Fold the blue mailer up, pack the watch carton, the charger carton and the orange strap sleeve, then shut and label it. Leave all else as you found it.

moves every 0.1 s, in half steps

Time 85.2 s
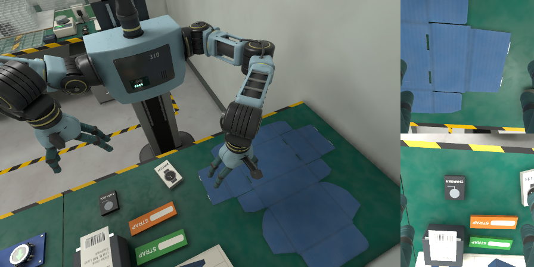C552 R416606318500600500589500545112t519434631i519566631m481566631r481434631e346555348 L518631315500600500411500455112t519566631i519434631m481434631r481566631e540586388

R500498502 L500498502
R500496504 L500496502
R500486504e502486498 L500486502e498488498
R500472502e502472498 L500472504e500474500
R500456502e502456498 L500456504e500458500
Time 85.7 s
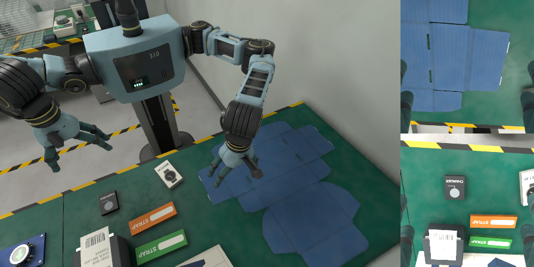C552 R416604318500600500589500545112t519434631i519566631m481566631r481434631e346553348 L518629315500600500411500455112t519566631i519434631m481434631r481566631e540584388

R500444502e504446500 L500444504e498448498
R500434504e504440500 L502434502e496442498
R502432504e504438500 L502432502e496440498
R502436502e504440500 L500436502e498440498
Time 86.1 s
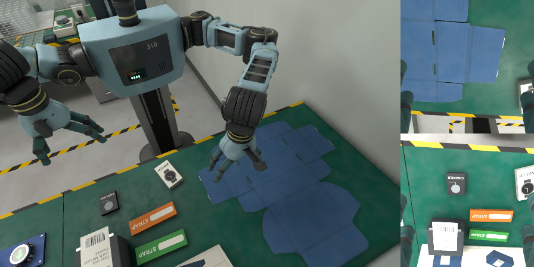C552 R416594318500600500589500545112t519434631i519566631m481566631r481434631e346544349 L518619315500600500411500454112t519566631i519434631m481434631r481566631e540575388

R500444502e504444498 L500444502e498446498
R500446502e502446498 L500446502e498448498
R500444502e502444498 L500446504e498448498
R500444504e502444498 L500444504e498446498
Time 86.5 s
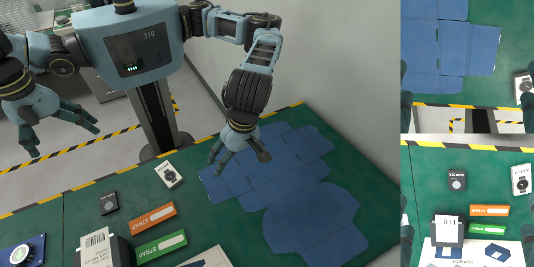C552 R416585318500600500589500545112t519434631i519566631m481566631r481434631e346535349 L518610315500600500411500454112t519566631i519434631m481434631r481566631e540566388

R500444504e502442498 L500444504e498444500
R500442504e502442498 L500442504e498444498
R500442502e502442498 L500442502e498444498
R500442502e502442498 L500442502e498444498
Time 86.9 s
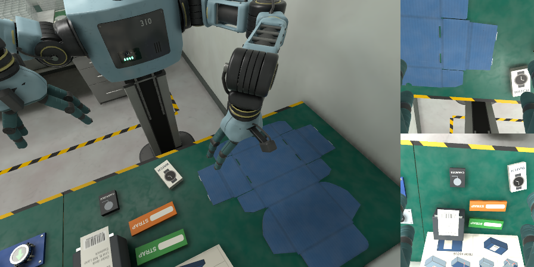C552 R416576318500600500589500545112t519434631i519566631m481566631r481434631e346526349 L518601316500600500411500454112t519566631i519434631m481434631r481566631e540557388

R500444502e502442498 L500444502e498444498
R500446504e502442498 L500446504e500444498
R500456504e502446496 L500456504e500450500
R500468504e502460498 L502468504e502464500
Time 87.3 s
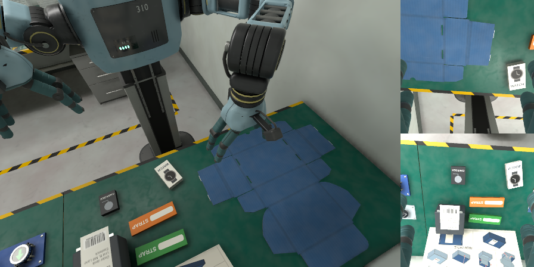C552 R416567318500600500589500545112t519434631i519566631m481566631r481434631e346517349 L518592315500600500411500455112t519566631i519434631m481434631r481566631e540548388

hold
hold
hold
hold
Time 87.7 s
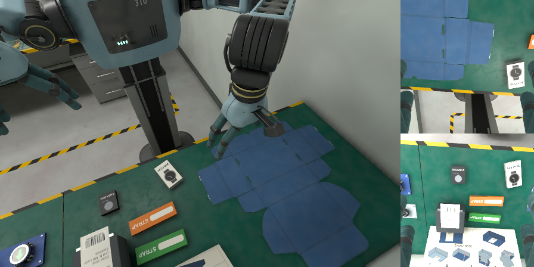C552 R416565318500600500589500545112t519434631i519566631m481566631r481434631e346514348 L518591315500600500411500454112t519566631i519434631m481434631r481566631e540545388

B500503503
B502514515
B503528530
B504537539
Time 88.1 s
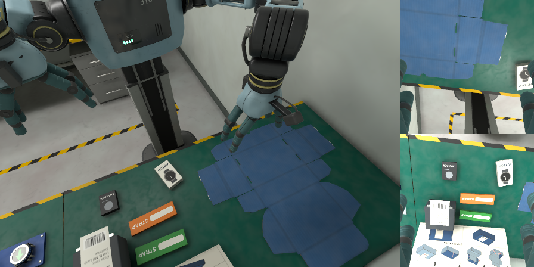C552 R428566319501600501586499551112t519434631i519566631m481566631r481434631e356514347 L530590323501600500414501449112t519566631i519434631m481434631r481566631e548545395

B504535537
B503523525
hold
hold
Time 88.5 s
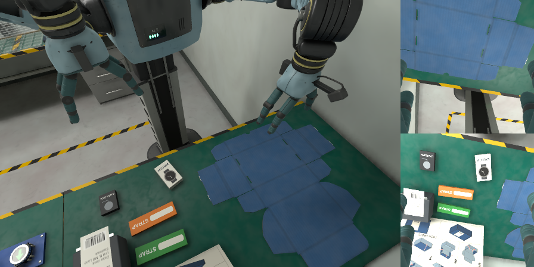C552 R447565324499600500583501556112t519434631i519566631m481566631r481434631e371515345 L548591334499600500417499444112t519566631i519434631m481434631r481566631e559545408

hold
hold
hold
hold
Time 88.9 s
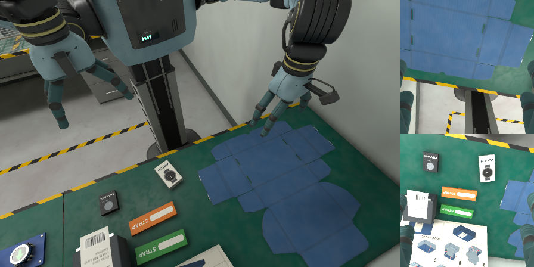C552 R444565322500600500583500556112t519434631i519566631m481566631r481434631e371514345 L545591332500600500417500444112t519566631i519434631m481434631r481566631e559545407

hold
hold
hold
hold
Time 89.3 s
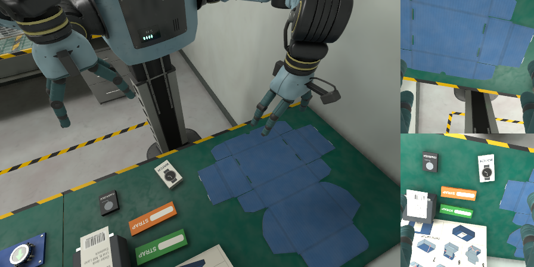C552 R443565322500600500583500556112t519434631i519566631m481566631r481434631e371514345 L545590332500600500417500444112t519566631i519434631m481434631r481566631e559545407

hold
hold
L502500504
L492502500498500504500
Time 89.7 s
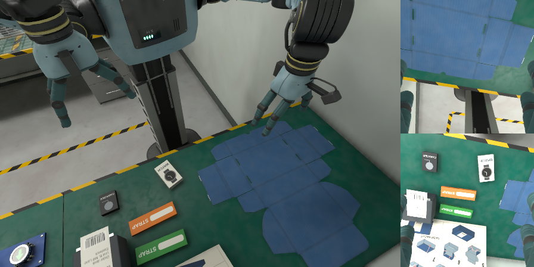C552 R444565322500600500583500556112t519434631i519566631m481566631r481434631e371514345 L545591332500600500417500444112t519566631i519434631m481434631r481566631e559545407

L474508494494500516500
L446516482486500536500
L418518472478498558500e510540508
L394510458470492582500e514548514
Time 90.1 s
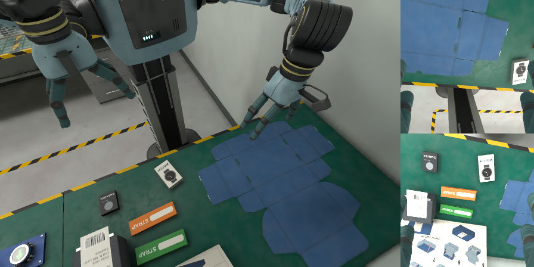C552 R444565322500600500583500556112t519434631i519566631m481566631r481434631e371515345 L536593328479598493419479445112t519566631i519434631m481434631r481566631e560549407

L378486446462482604500e516564518
L380452434456468624500e520578532
L408414422454448640500e520594540
L466380412456428654500e518602550
